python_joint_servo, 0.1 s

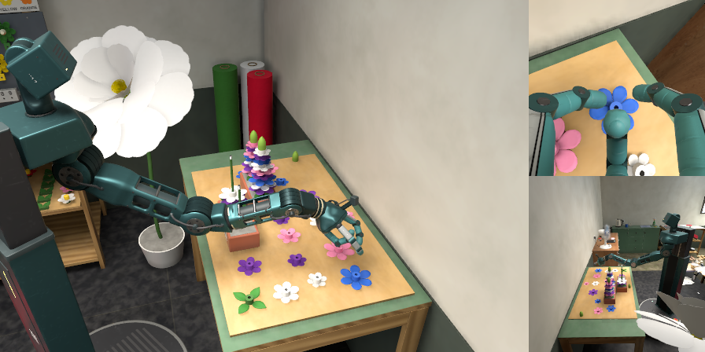R joints 49 55 53 20 -46 108, 555 -581 863, 16 -71 -69, -98 -6 -17, 32, tips 0 -22 144, 25 15 152, 19 -11 99. Torso joints 493. Base. Camera -308 -1026 1731, 61 57 -55, 67 -74 -1
arm.servo_j([0.853, 0.959, 0.934, 0.344, -0.796, 1.891])
arm.gripper.move(0.032)
arm.move_thumb(0.000, -0.022, 0.144)
arm.move_index(0.025, 0.015, 0.152)
arm.move_middle(0.019, -0.011, 0.099)
torso.move(0.493)
base.move(0.000, 0.000, 0.000)

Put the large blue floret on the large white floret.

arm.servo_j([0.875, 0.932, 0.829, 0.415, -0.677, 1.805])
arm.gripper.move(0.031)
arm.move_thumb(0.000, -0.021, 0.144)
arm.move_middle(0.019, -0.010, 0.099)
